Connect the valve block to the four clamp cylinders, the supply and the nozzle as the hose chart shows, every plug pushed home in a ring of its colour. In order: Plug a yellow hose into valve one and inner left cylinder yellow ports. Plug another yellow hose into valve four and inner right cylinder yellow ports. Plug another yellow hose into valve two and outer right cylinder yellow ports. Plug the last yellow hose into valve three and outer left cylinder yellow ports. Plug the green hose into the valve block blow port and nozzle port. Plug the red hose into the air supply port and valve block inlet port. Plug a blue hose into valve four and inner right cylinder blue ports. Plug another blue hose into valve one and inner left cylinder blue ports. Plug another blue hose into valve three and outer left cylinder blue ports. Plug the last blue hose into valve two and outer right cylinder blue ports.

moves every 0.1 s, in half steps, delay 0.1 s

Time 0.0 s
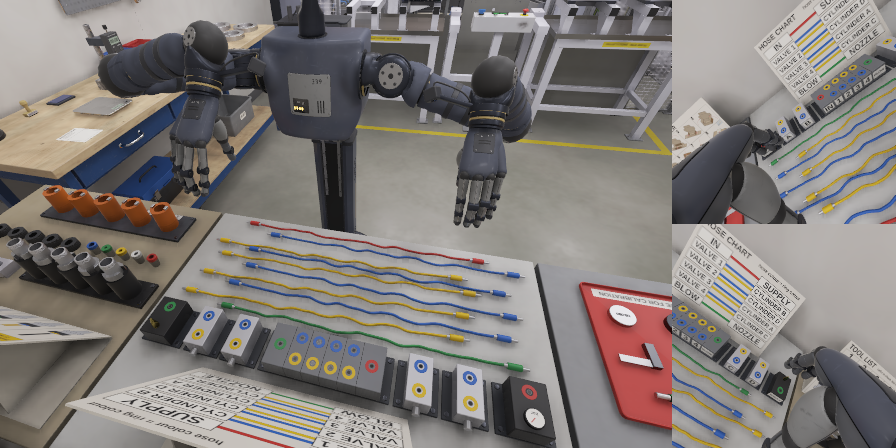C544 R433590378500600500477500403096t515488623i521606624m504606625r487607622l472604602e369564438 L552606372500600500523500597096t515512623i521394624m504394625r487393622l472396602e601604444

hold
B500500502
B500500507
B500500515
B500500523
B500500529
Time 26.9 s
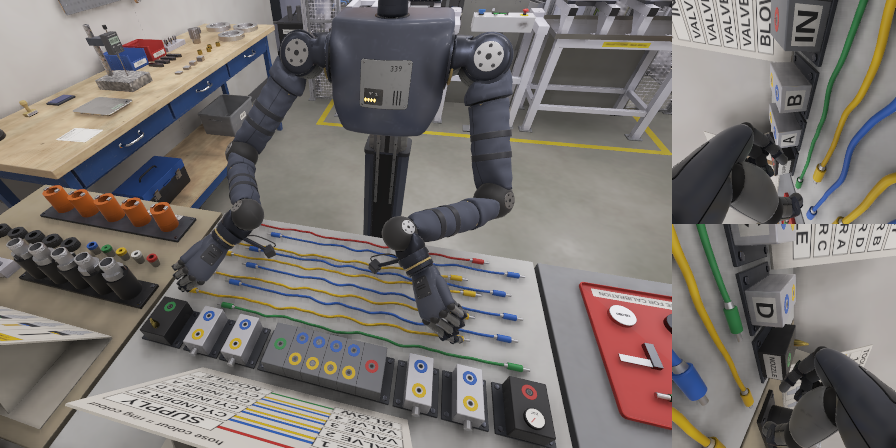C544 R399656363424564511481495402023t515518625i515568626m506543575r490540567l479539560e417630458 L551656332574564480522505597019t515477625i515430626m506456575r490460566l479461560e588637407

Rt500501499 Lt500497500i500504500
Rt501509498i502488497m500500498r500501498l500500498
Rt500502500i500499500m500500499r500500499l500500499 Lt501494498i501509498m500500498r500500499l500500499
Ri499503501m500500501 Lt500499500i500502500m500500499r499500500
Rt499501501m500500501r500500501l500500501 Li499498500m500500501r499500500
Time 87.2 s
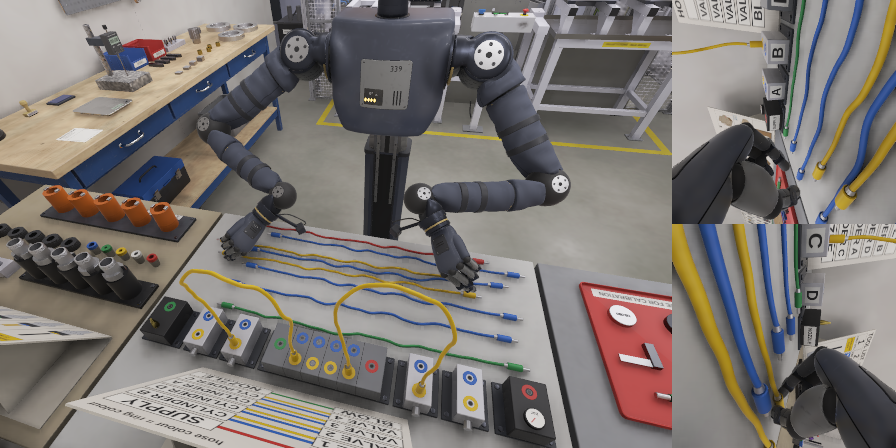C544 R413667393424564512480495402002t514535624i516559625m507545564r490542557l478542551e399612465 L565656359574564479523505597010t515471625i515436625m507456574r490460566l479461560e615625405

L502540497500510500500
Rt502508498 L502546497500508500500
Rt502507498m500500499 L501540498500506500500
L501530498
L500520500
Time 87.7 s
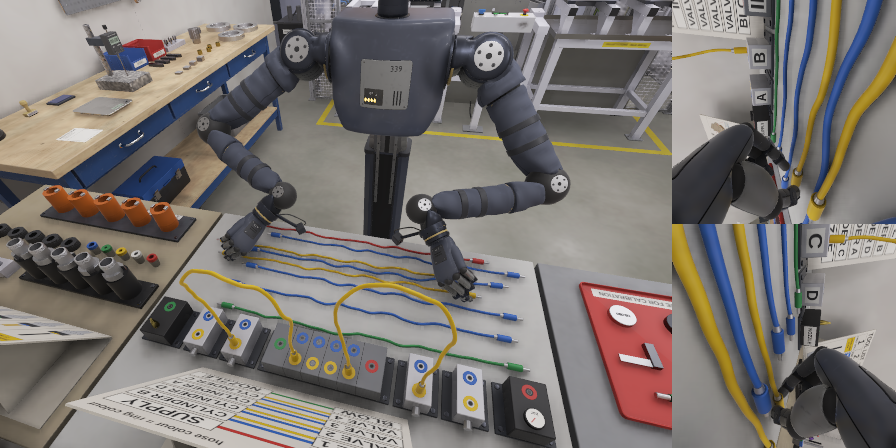C544 R413667393424564512480495402002t514535624i516559625m507545563r490542557l478542551e399612465 L566667358572564475529505596010t515471625i515436625m507456574r490460566l479461560e616626408

L500510500
hold
hold
Lt502495500i500504500
Lt502494500i500505500
Lt502494500i500505500
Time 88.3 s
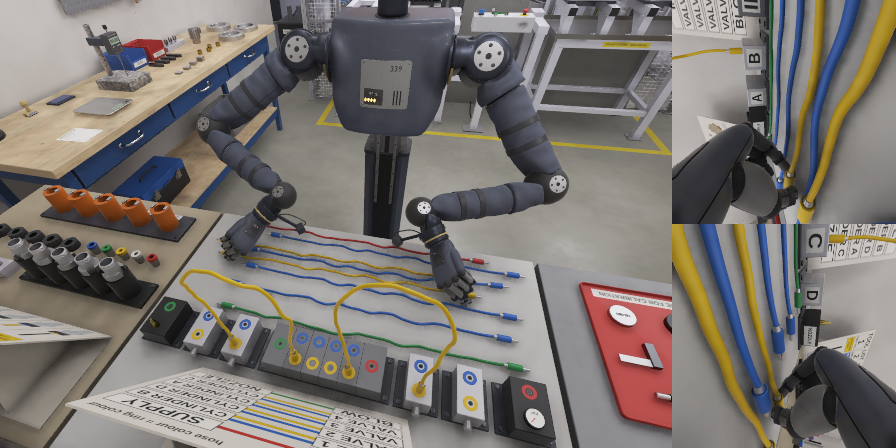C544 R413667394424564512480495402002t514535624i516559625m507545563r490542557l478542551e399612465 L565667359572564475529505596005t513468625i515439626m507456574r490460566l479461560e616626408

Lt502493500i501506500
Lt502495500i501506500
Lt502495498i501505498
Lt503488496i502511496m500500498r500500498l500500498
Lt503482493i503517493m500500497r500500497
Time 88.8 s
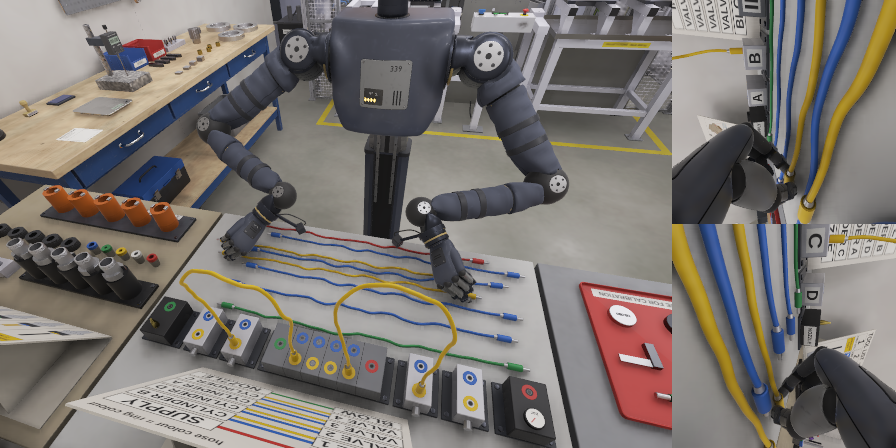C544 R413667393424564512480495402002t514535624i516559625m507545563r490542557l478542551e399612465 L565667358572564474529505595001t513465625i516441626m507456573r490460566l479461559e616626408

Lt503482493i503518493m500500497l500500497
Lt503482494i503519493m500500497r500500497
Li503518493m500500497r500500497l501500498
Lm500500497r500500497l501499498
hold
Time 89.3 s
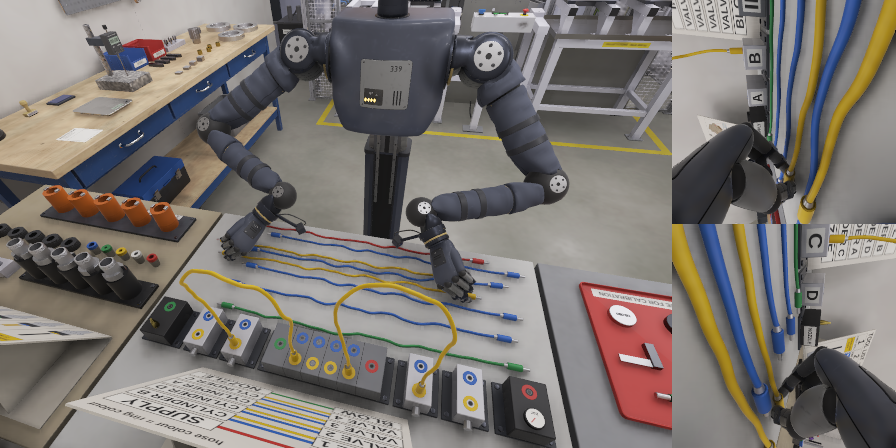C544 R413667394424564512480495402002t514535624i516559625m507545563r490542557l478542551e399612465 L565667358572564474529505595000t513464624i516441626m507456568r491460560l479460555e616626408

Rt502509497i501491497 Lt504480492i504521491m500500497r500500497l500500498
R506496499t503511497i502490497 L496496502t504475490i505525489m500500497l500500498
R510488497i502489496r500501499 L490488503i505526488m500500497r499499497l500500498
R511478496t502511497 L489478502t504478491i504523490m500500497l500499498
R508470496498500499500 L492466501499500502500t504485495i503515494
R503454492497500488500 L494450495503500510500t503488497i502513496m500499498r500499499l500499499
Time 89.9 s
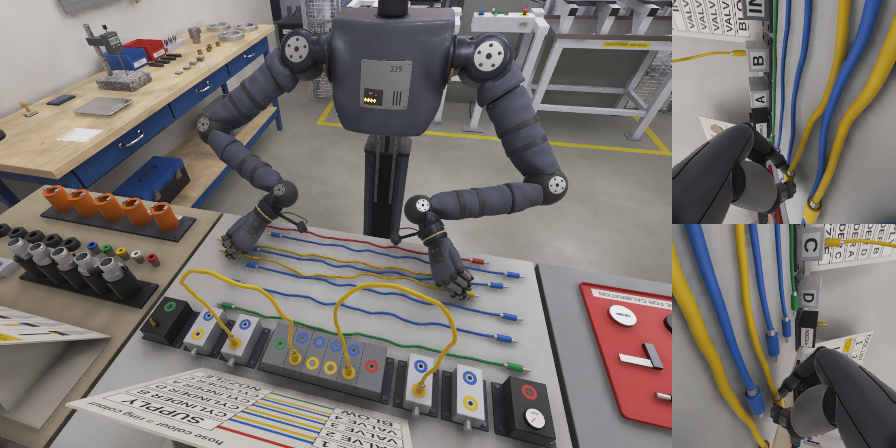C544 R415664393424564512480495402002t514535624i516558625m507545563r490543556l478542551e399611464 L564664359572564474529505595000t513464624i516442626m507456564r490459557l479459552e615626407

R498444489495500476500 L494438488506500519500t503488496r500498499e514476485
R495448486494498468500 L495444484509500529500e521474488
R494460485495498466500 L496458482511500533500
R493470482496498465500 L494468481513500532500
R493474480496498465500 L492472477513502532500
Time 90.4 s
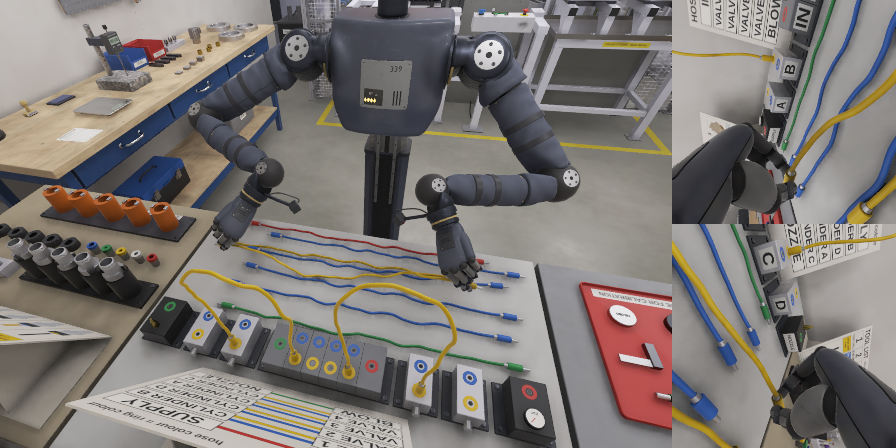C544 R415652389443581508480496402002t514535624i516558625m507545563r490543556l478542551e393601469 L562651355556580480528505596001t514465625i516442626m507455562r490457556l478458551e621621405

R491478476499498464500t502513496i502489496 L491476476515500531500
R491480476501500466500t502516495i502486495 L489478474516498532500
R492484474503500465500t502513496i502489496l500500499 L488482473519498532500
R493486472503500465500t501511496i501490496e492474501 L486484472520498530500
R493488472503500465500t502513496i502488496 L484486471519498529500
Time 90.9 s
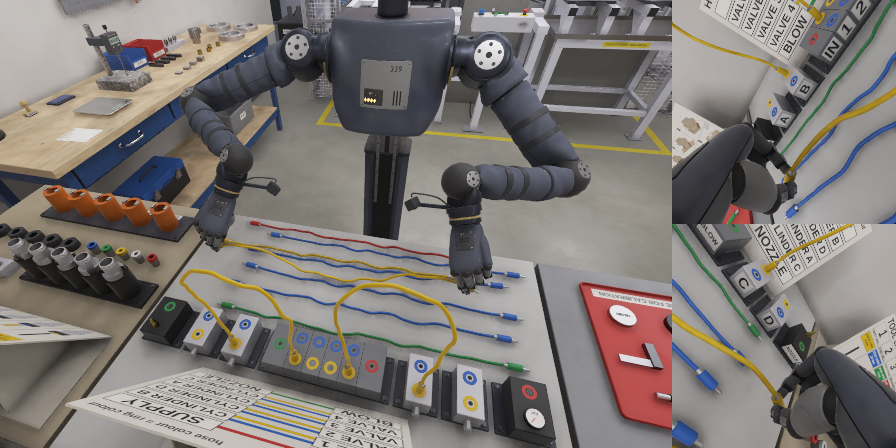C544 R414647382475597509481504402001t514535624i516558625m507545563r490543556l478542551e390593471 L557646348527596496527496596001t514465625i516442626m507455562r490457556l478458551e623618404

R493490472503502465500t502515495i502486495 L483490472519496529500
R493492472505502464500t502511497i502489497m500500499 L481492471520494530500
R491492471505502464500 L480492473519494532500
R491494471503504465500 L480494473517494530500
R494496471502504467500i501489496 L478496473516492529500e489502492
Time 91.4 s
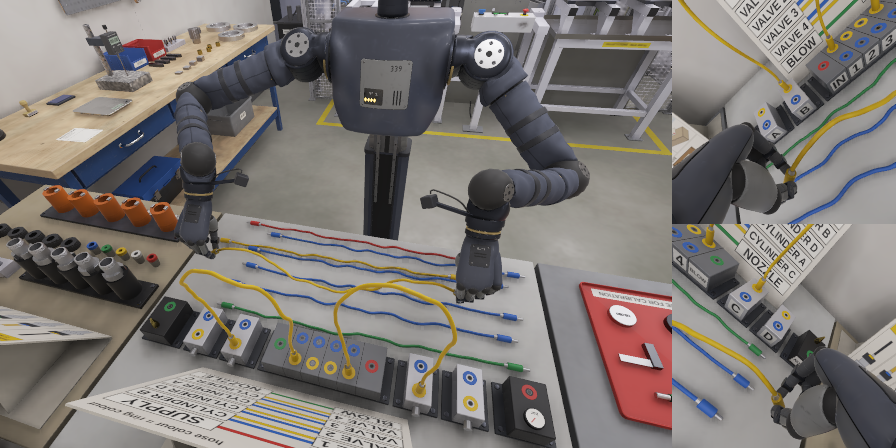C544 R413645375505599513482513403001t514535624i517558626m507545562r490543556l478542550e390592469 L551644342502599513525487596001t514465625i516442626m507455562r490457556l478458551e620618402

R496498472499504467500 L476498475515492531500
R495500474498506466500 L475500476513492532500
R497500478498506466500 L473500480511490533500
R500500477495506466500 L469500485508490533500
R498502479492506467500 L468502486507490535500t501487496i502513495
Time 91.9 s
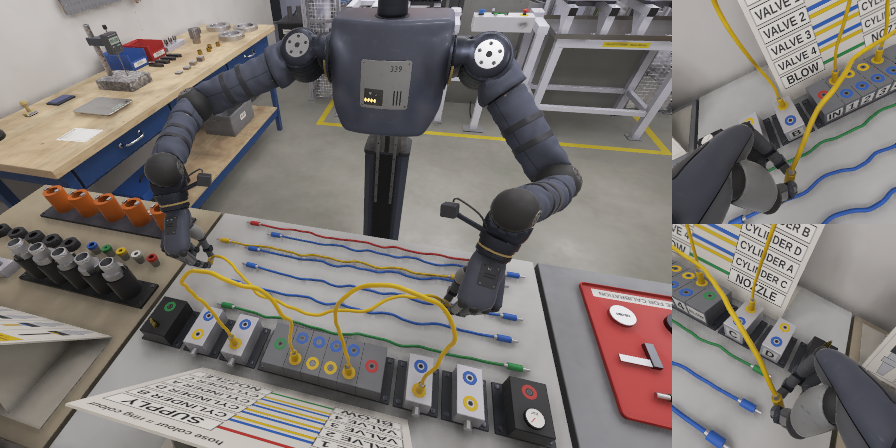C544 R414645368537592511482519403001t514535624i516558625m507545562r490543556l478542550e391596466 L543643336472593524522481596001t514465624i516442626m507455562r490457556l478458551e616621402

R500502480492506467500 L464502488507490535500
R504502481494506468500 L459502492506490532500
R510502480493504470500 L446502495505492531500
R520502470493502480500 L425504497500494523500
R524502461494502491500 L406502495496494512500
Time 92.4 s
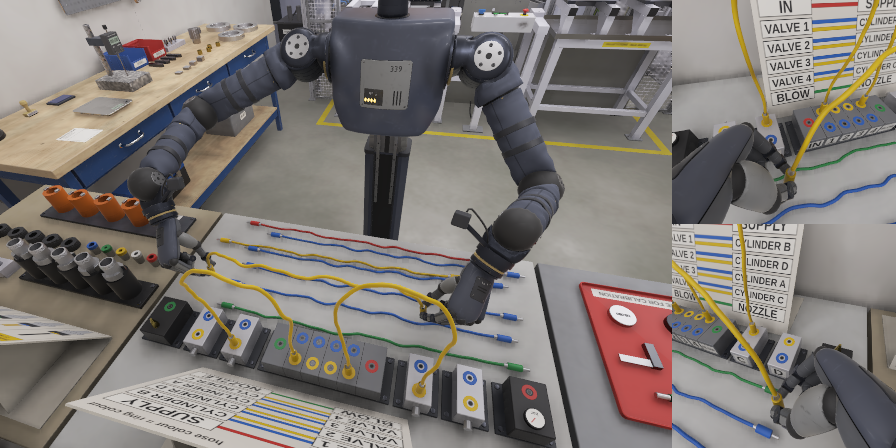C544 R417645360563578503483517403002t514535624i516558625m507545562r490543556l478542550e394602463 L527643334442578525520483597001t513465624i516442626m507455562r490457556l478458551e608628404

R525500449494500498500 L398500489495496506500t502486496i503514495
R523502440493500500500 L399498482493496502500
R521500431492500501500 L401500476493496500500i502514495
R518500429493500502500 L404500471492498501500t502484494i502517493
R513498432493500502500t502513496i502488496 L418498469492498501500t503481493i503519492
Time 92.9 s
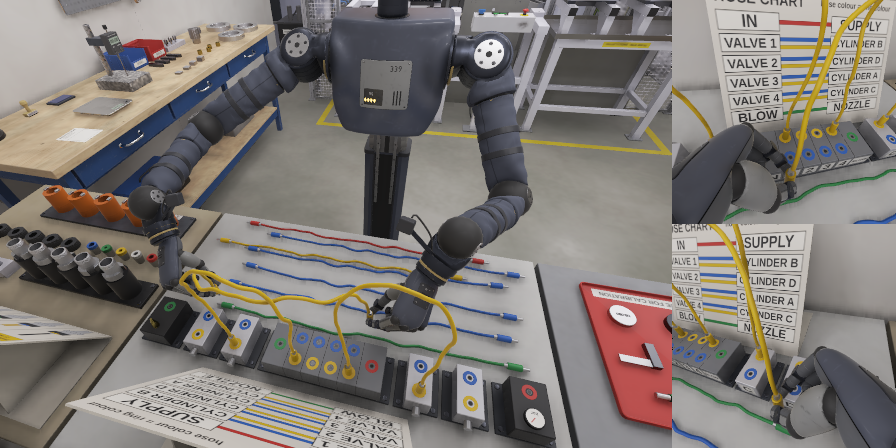C544 R422645345564577498484511402001t514535624i516558625m507545562r490543556l478542550e401606448 L502643329440577520517488598001t513465625i516442626m507455562r490457556l478458551e587629398

R507500438493500502500t502516495i503486495 L439500467492498501500t503479492i504521491
R501510451493500502500t502518493i503483493 L464508471t504476491i503523490
R498516469t502520492i503481491 L486516479494500501500t505475490i499525488e491490488
R496512485497502500500t502518494i502483493 L498512489t510480493i497521490e505492494
Rt503515495i503486495 L502504497t513487496i501514494e504498498
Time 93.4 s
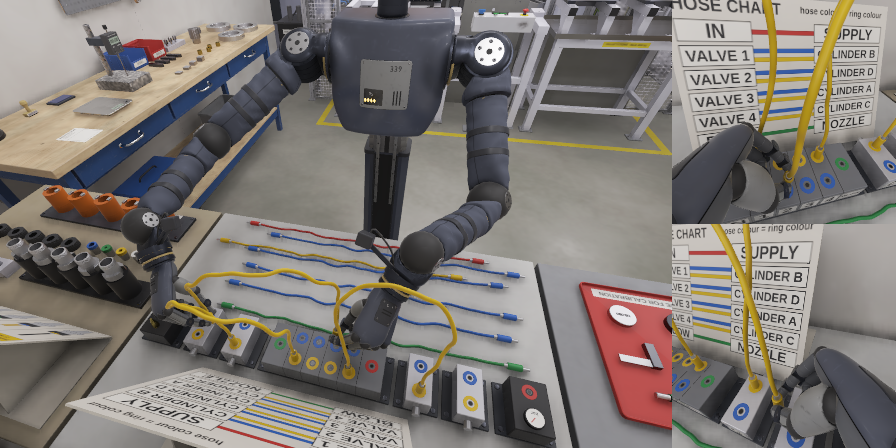C544 R423647332563577495484507402001t514536624i516558625m507545562r490543556l478542550e408607437 L490646321439578516517494598000t506462623i517443625m507455562r490457556l478458551e579626394

R500500503499500502500t503511497i502490497 Lt514489497i502511496e502500501
Li501511496
R500498500i501489496 Lt505486496
Lt500486495
hold
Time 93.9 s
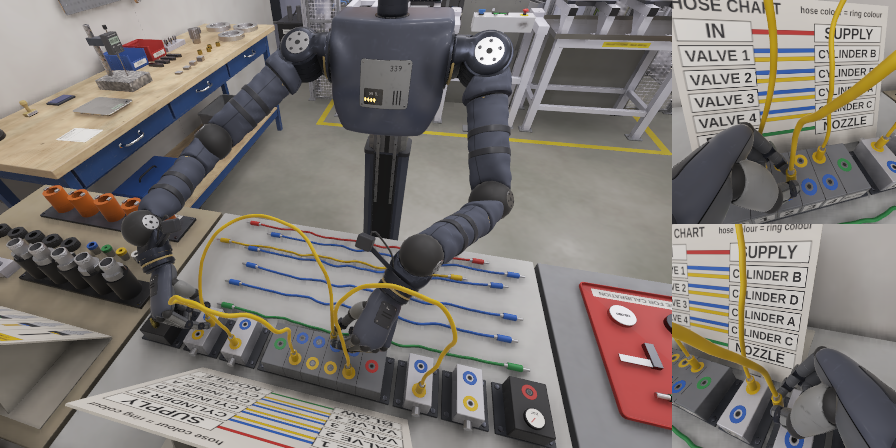C544 R423648332563578494484506402001t514535624i516558625m507545562r490543556l478542550e408607437 L490646321439578515517494598002t517465625i516442625m507455562r490457556l478458551e579626394

hold
hold
hold
R500500500 L500500500
hold
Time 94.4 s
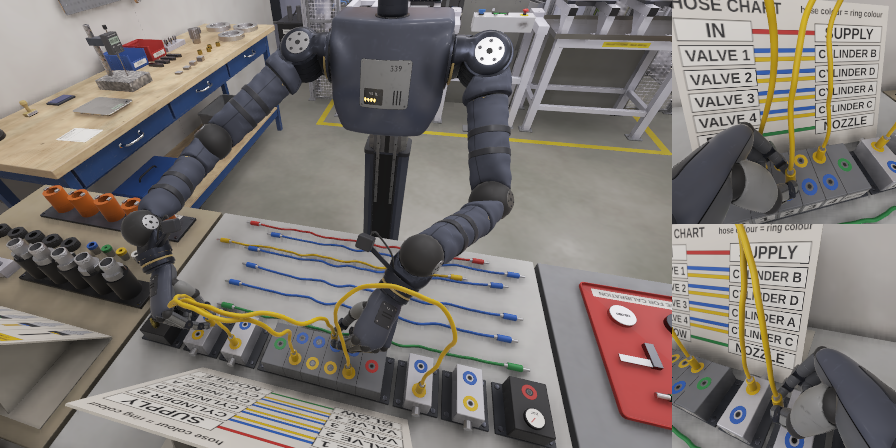C544 R423648332563578494484506402001t514535624i516558625m507545562r490543556l478542550e408607437 L490646321439578515517494598001t516465625i516442626m507455562r490457556l478458551e579626394

hold
Lt500487496
hold
hold
hold
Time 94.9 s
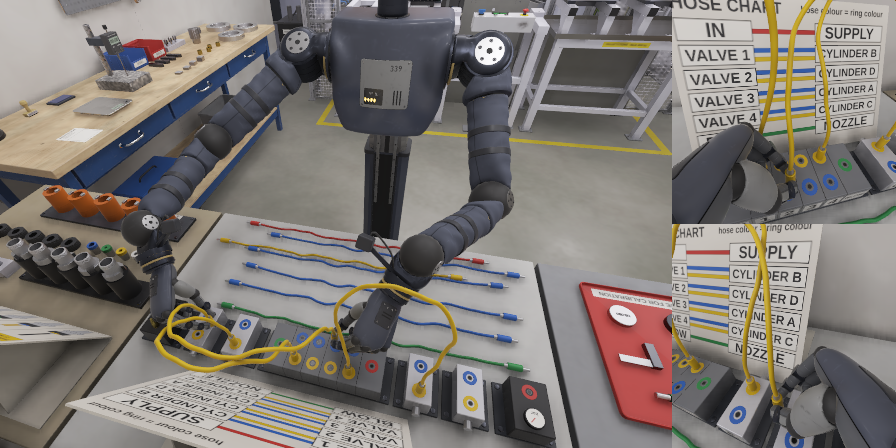C544 R423648332563578494484506402001t515535624i516558625m507545562r490543556l478542550e408607437 L490646321439578515517494598001t515465625i516442626m507455562r490457556l478458551e579626394

hold
hold
hold
hold
hold
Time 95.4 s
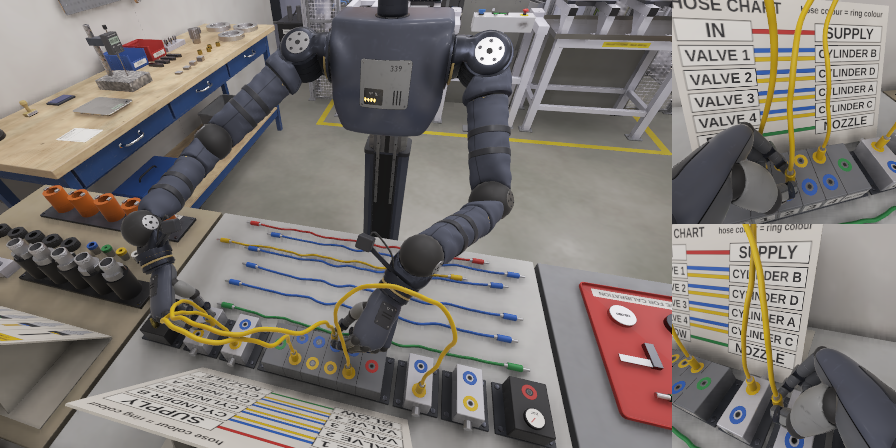C544 R423648332563578494484506402001t515535624i516558625m507545562r490543556l478542550e408607437 L490646321439578515517494598001t515465625i516442626m507455562r490457556l478458551e579626394

hold
hold
Lt500487496
hold
L500500500500494500500
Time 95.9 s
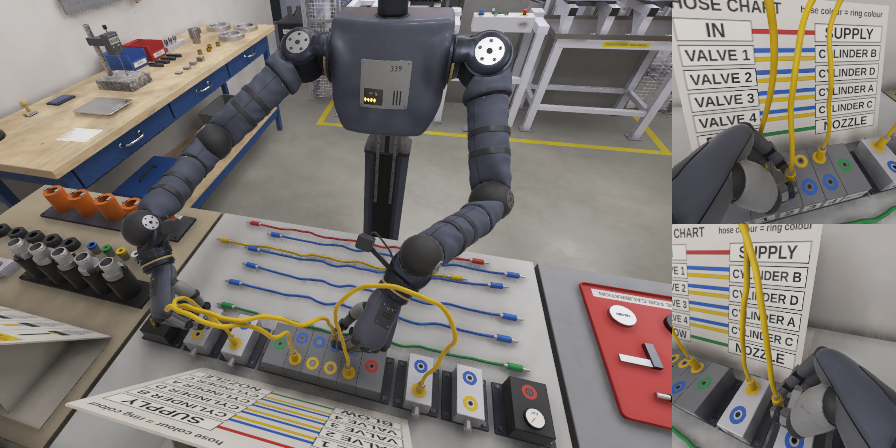C544 R423648332563578494484506402001t515535624i516558625m507545562r490543556l478542550e408607437 L490646321439578515517494598001t514465625i516442626m507455562r490457556l478458551e579626394

L500500503500488500500
L499500504498480499500e500508507
R500498500500498500500 L501498506498472496500e504506505
L501498506498468496500
Rt501512496 L500500503498466496500e484512511
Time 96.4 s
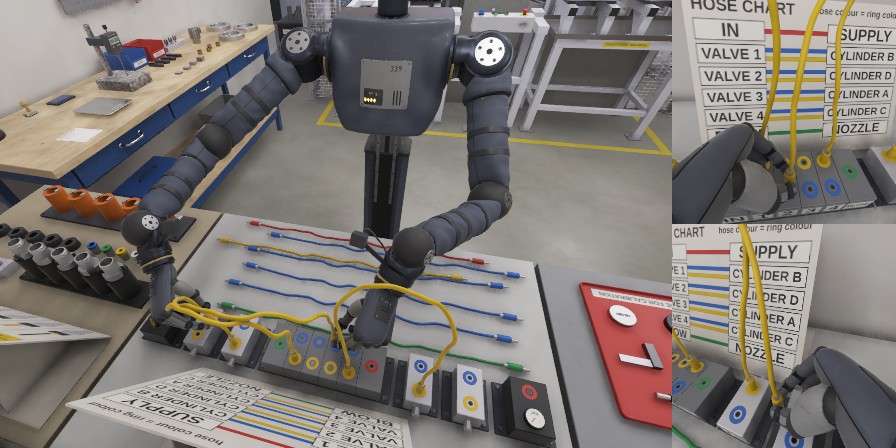C544 R423647332563578495484506401001t515535624i516558625m507545562r490543556l478542550e408607437 L490646322439579501496495600001t513465624i516442626m507455562r490457556l478458551e578629396

R500500500500498500500 L499500502500466497500t502485495i503515494
R497500500 L498500503500466497500t501487496i502513495e474506508
R494500498 L496500499498466496500t502486496i503514495e478496499
R492500497500498500500 L496498495498466496500t502487496i502512496
R491500496 L496498492500466497500e462494497
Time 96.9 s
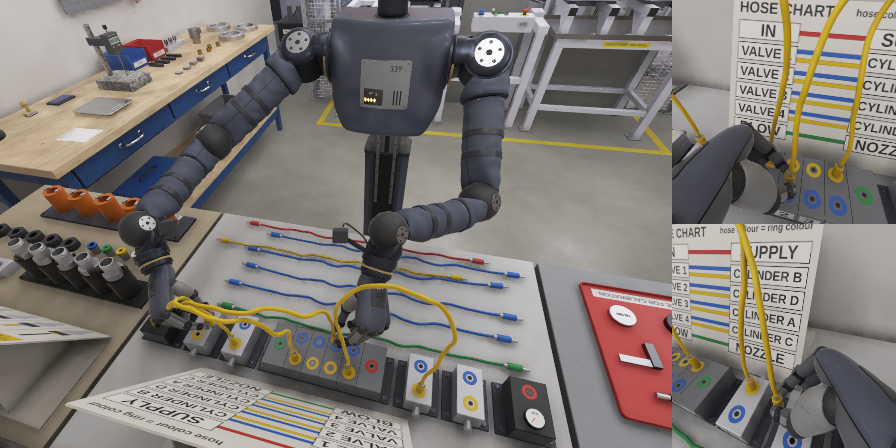C544 R422648331563578496486506401001t514535624i516558625m507545562r490543556l478542550e409606435 L490646320444581481464497593001t513465624i517442626m507455562r490457556l478458551e572629398

R489498494 L493502490501466496500
R486498495 L492502487499466494500
R486500495500498500500 L494502485499466494500t503486496i502514495
R486500495 L494504485500466497500e453480493
R488500493 L492506487500466497500t503487496i502513495e459470485
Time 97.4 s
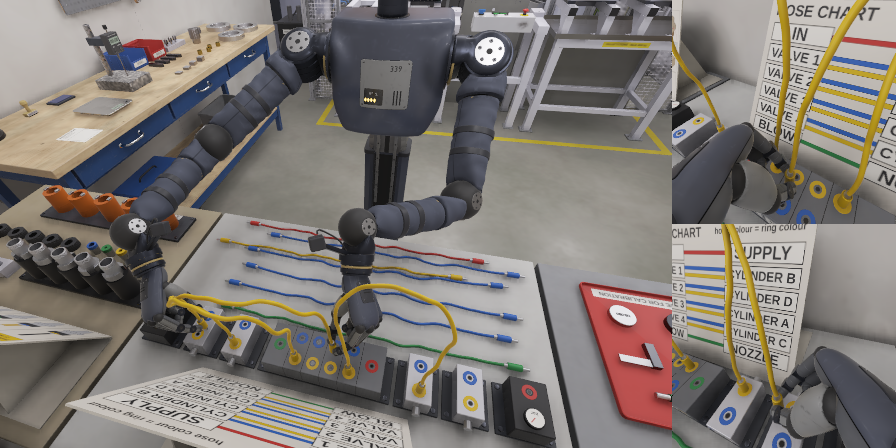C544 R419648330563578497487506401001t514535624i516558625m507545562r490543556l478542550e411605432 L489646317454582466439499579001t513465625i517442626m507455562r490457556l478458551e559626397

R486502495500498500500 L495506486501470496500e463464480
R488500496 L494504488502474497500e467464481
R489500494 L496504489501482498500i501512496e475470484
R491500496 L497506490501490498500e487478488
L499504492e494486491
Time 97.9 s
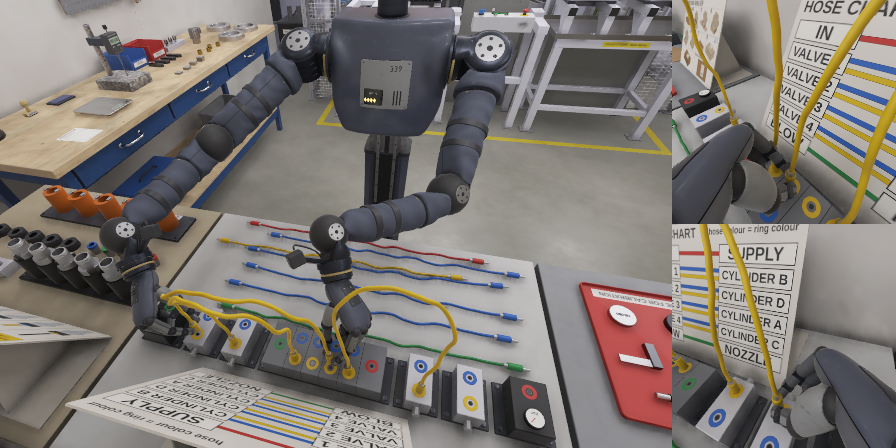C544 R415648328563577497488506401001t514535624i516558625m507545562r490543556l478542550e413603428 L487648313465583457422500562001t513465625i516442626m507455562r490457556l478458551e552618392

L501502496500500500500
hold
hold
hold
L500500500
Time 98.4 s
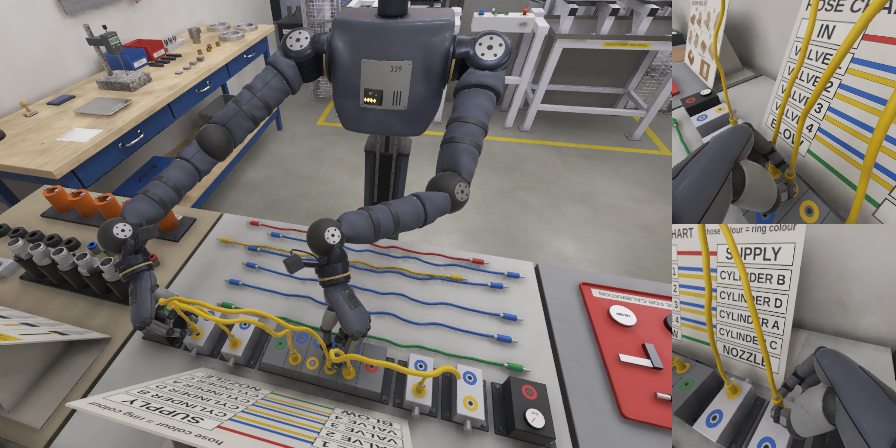C544 R415648328563578497488506401001t514535624i516558625m507545562r490543556l478542550e413603428 L487648312466583457422500562001t513465625i516442626m507455562r490457556l478458551e552617392

R500500500
hold
hold
hold
hold
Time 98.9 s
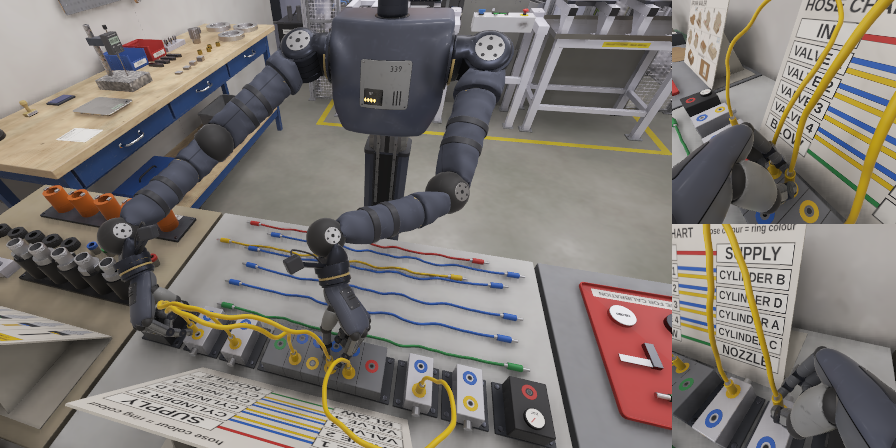C544 R415648328563578497488506401001t514535624i516558625m507545562r490543556l478542550e413603428 L487648312466583457422500562001t513465625i516442626m507455562r490457556l478458551e552617392

R500500500 L497498500
Le502492494
R500502500 L497500500
R500504500 L500504500e506492492
R501506498 L499508502e506492492
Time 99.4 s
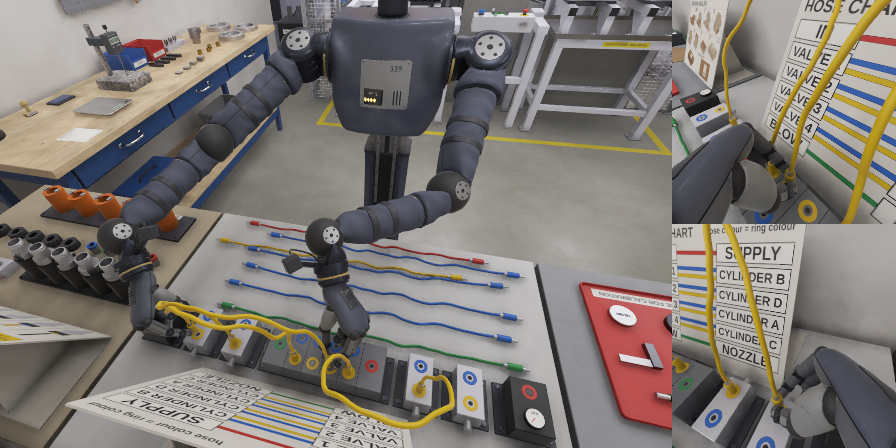C544 R415648328563578497488506401001t514535624i516558625m507545562r490543556l478542550e413603428 L487648312465583457422500562001t513465625i516442626m507455562r490457556l478458551e552616391

R500508500 L503508500e506494492
R500508500 L503508500e506496495
R502508501 L502508501e504496495
R502506501 Le502496497
Rt501514495i502487495 Lt503485495i502514495
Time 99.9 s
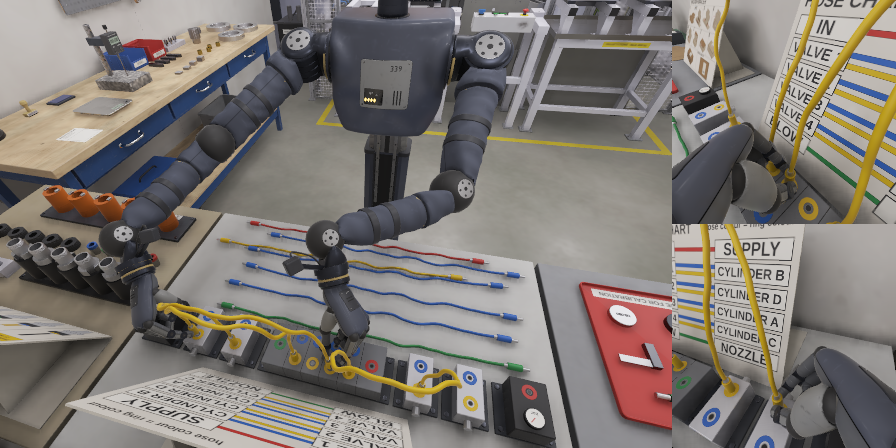C544 R415650328563578497488506401001t514535624i516558625m507545562r490543556l478542550e414603427 L487650312465583457422500562001t513464625i516442626m507455562r490457556l478458551e553614389

Rt501516494i502484494 Lt503483494i502516494
Rt501519493i503482493 Lt503480493i503519493
Rt502521492i504480491 Lt504478491i504521491
Rt502523491i504478490 Lt504476490i504523490
Rt503524490i503476489 Lt505473489i505526488
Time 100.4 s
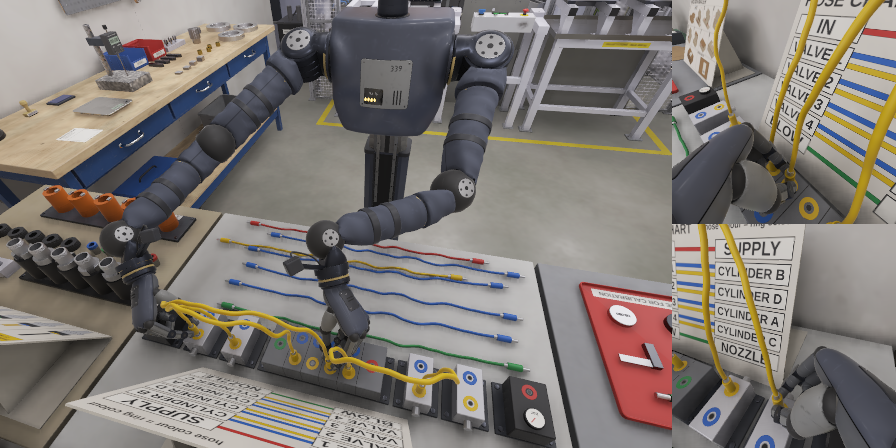C544 R415650328563578497488506401000t514536624i519558625m507545562r490543556l478542550e414603427 L487650312466583457422500562000t513464624i517442626m507455562r490457556l478458551e553614389

hold
Ri502477489
Lt505474489
L498504499
hold
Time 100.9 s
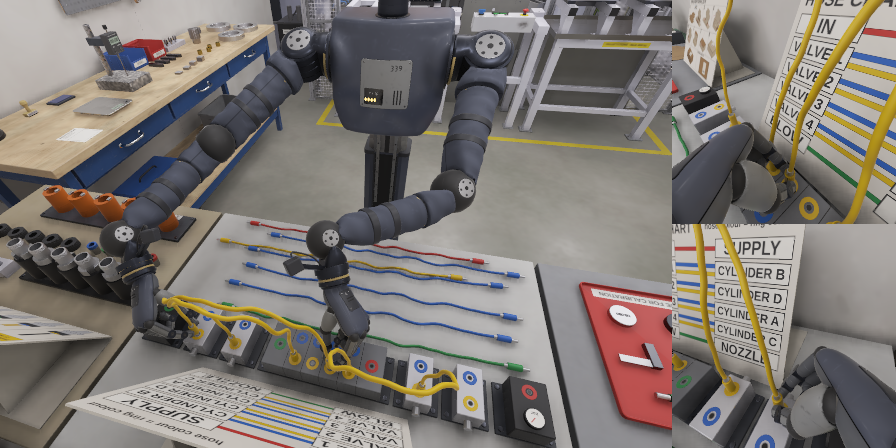C544 R415650328563578497488506401000t514536624i516558625m507545562r490543556l478542550e414603427 L487650312465583457422500562000t513464624i516442626m507455562r490457556l478458551e553614389

hold
R499504502494506495500t505526489i505475488 Lt505472488i505527487
R496506505489510492500 Li505528487
R496508505491508496500 L500508500499500502500t505471487
R497510500494504498500 L503512500e510500497
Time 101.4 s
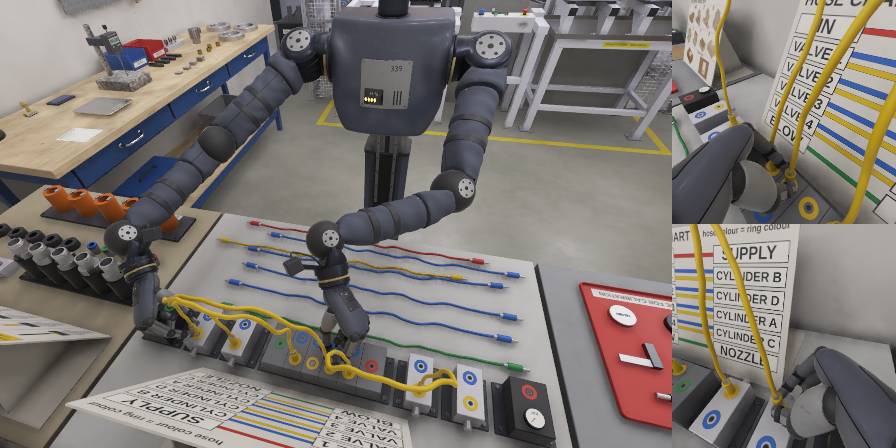C544 R414650329565575490484501401000t514536624i516558625m507545562r490543556l478542550e412606432 L487650312465583457422500562000t513463624i517442626m507455562r490457556l478458551e553615389

R498516499494500501500 L504516498498500499500e506496495
R501522498494500501500 L502520497498500496500e502496497
L502520497
hold
R498512499502500501500t501526489
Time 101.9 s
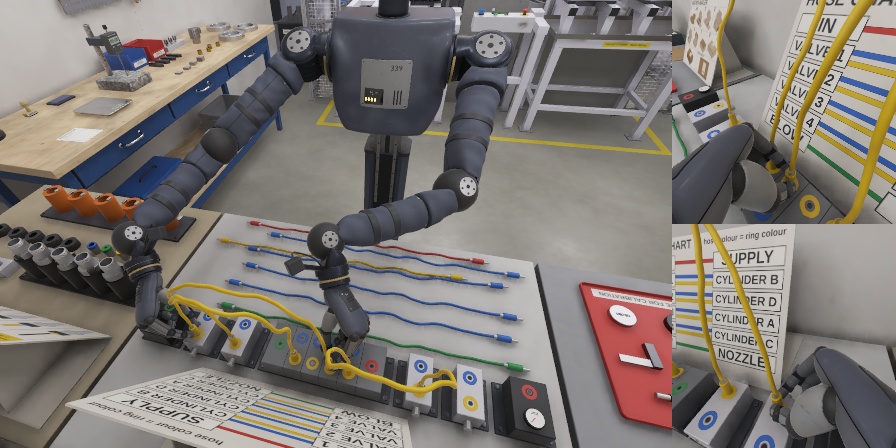C544 R414651329565574486483497402000t516536624i516558625m507545562r490543556l478542550e412608433 L487652313466582454422502563000t513463624i517442626m507455562r490457556l478458551e554614388

hold
R501512498
hold
hold
hold
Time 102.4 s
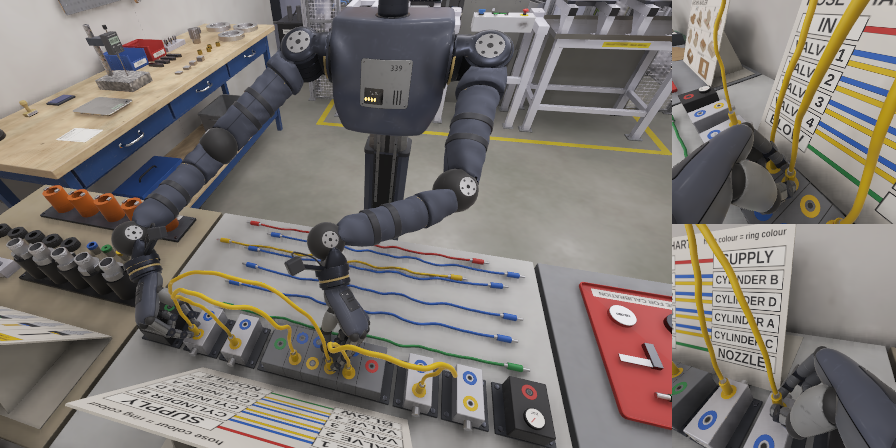C544 R414651329565575486483497402000t516536624i516558625m507545562r490543556l478542550e412608433 L487652313466582455422502563000t513463624i517442626m507455562r490457556l478458551e554614388

hold
hold
hold
hold
R500506497504500501500t500523491i504478490 L501506496503500500500t504475490i503525489
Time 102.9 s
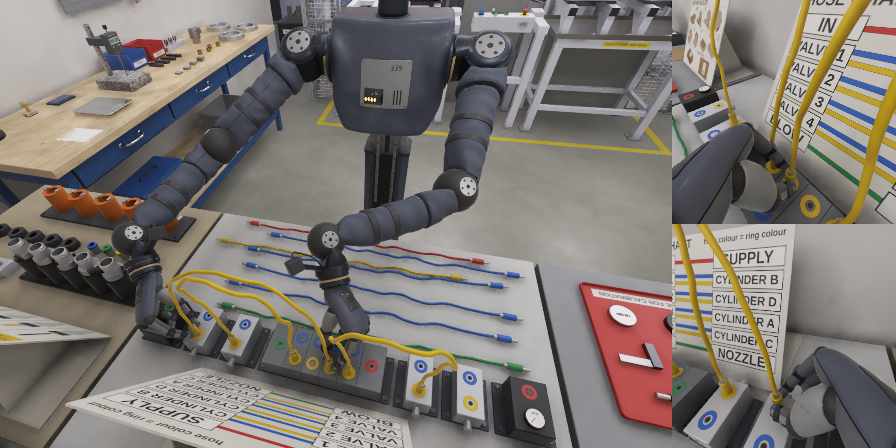C544 R414651329565575486483497402000t516536624i516558625m507545562r490543556l478542550e412608433 L487652313466582455422502563000t513463624i517442626m507455562r490457556l478458551e554614388

R500498497507500500500t500510497i502490497 L502498494503500502500t502489497i501511497e507490490
R502488497t500499500i499500500 L502488494t500501500i500499500e509482484
R506480499t501498500i499502500 L499480494t500502500i500498500e502482487
R506472502499500502500t501498500i499503500 L497472498500500500500t501502499i500497499e499484492
R505472504 L497470500t501502499i500496499
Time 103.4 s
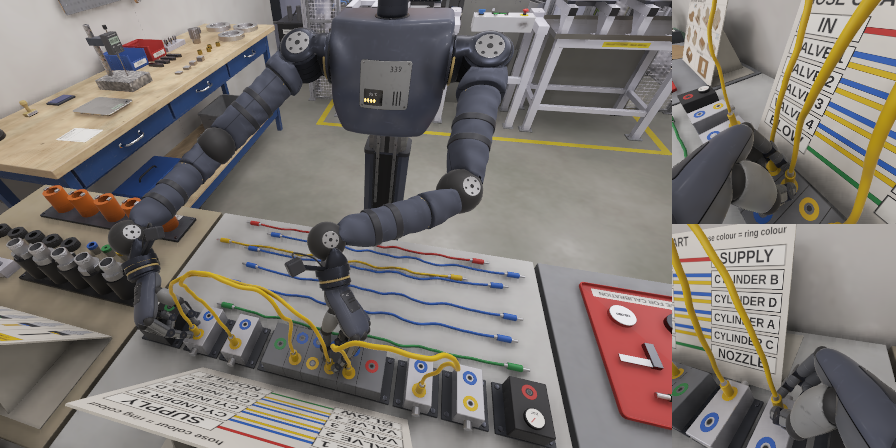C544 R415649328565575488483500401004t515533624i516560625m507545562r490543556l478542550e410607434 L487649312465583456422500562004t512467625i517440626m507455562r490457556l478458551e556611386

R506484502 L500480500t501503500
Rt500498500m500500502r500500503l500499501 Li499497500m500501504r500502502l500501502
Ri500501500m500499507r500498506l501498505 L500500497t501501500m500501506r500502506l500501503
Rm500499505r500499504l500498504 Lt501500500i498499500m500500506r500500505l501503504
Rm500499507r500498505l501499506 Lt501500500m500500503r500500503l501501505
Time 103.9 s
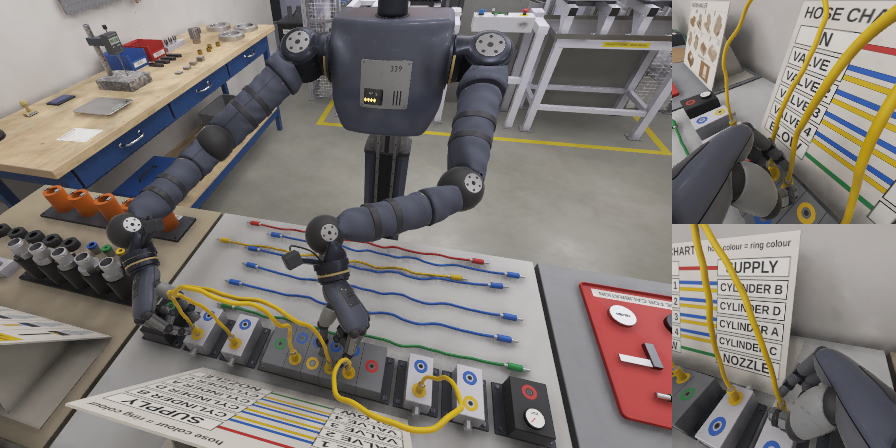C544 R415646329564576488483499401007t516531624i515562625m507544567r490542560l478540554e410606434 L487646312465583456422500562008t514469624i516436625m507456567r490459560l478460554e555610385

Rm500500505r500499504 Lt501500500m500500502r500500502
R500498500m499500505r500498503l501500504 Li499501500m499500502r500500502l500500503
Rr500500502l500500502 Lr500500502
Rm500500502r500500502 Lm500500502r500500502l500500502
R499500502 Lm500500502r500500502
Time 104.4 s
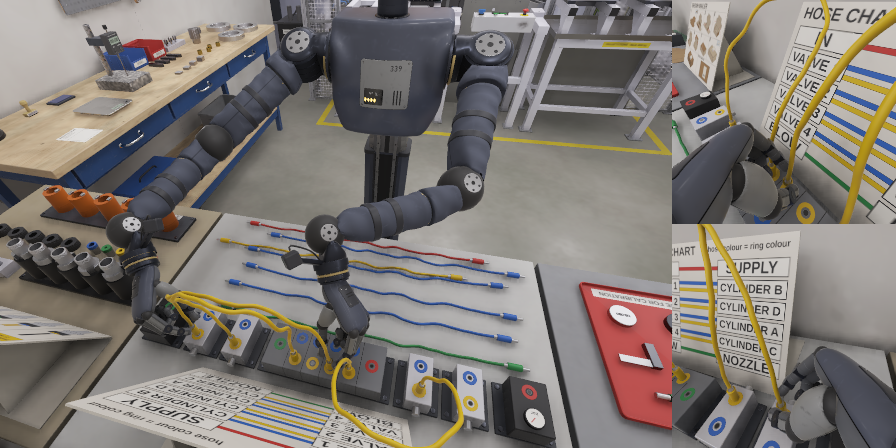C544 R415646329565575488483499401007t516531624i516562625m506543573r490540565l479539559e410606434 L487646312465583456422500563008t515469624i515437625m506456570r490459564l479461559e555610385

Li499501500m500500502
Lm500500502r500501501
Lm500500502r500501501
hold
Li499500500
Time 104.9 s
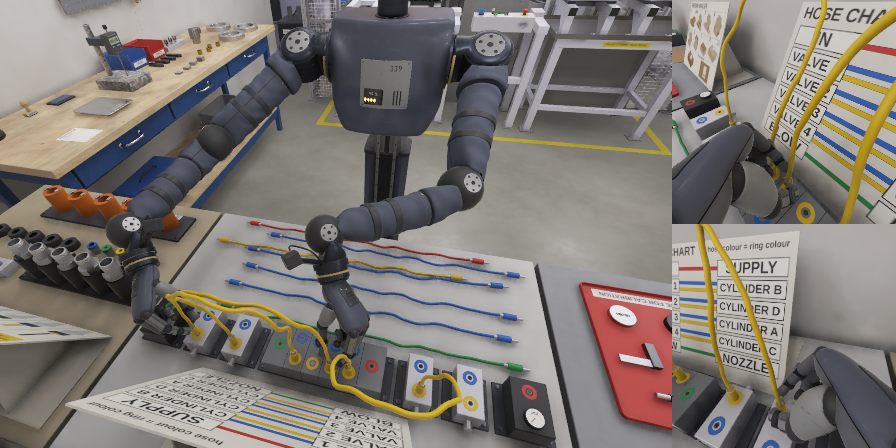C544 R415646329565575488483499401007t516531624i516562625m507543574r490540566l479539559e410606434 L487646312465583456422500563007t515469624i515438625m506456573r490460566l478461560e555610385

hold
hold
Rt499505500i500495500 L501500498t500496500i500506500
Li501506500
Rt500505500i501495500 L501500498i501506500
R500498500t500505500i501495500 L501500498t500496501i501506500
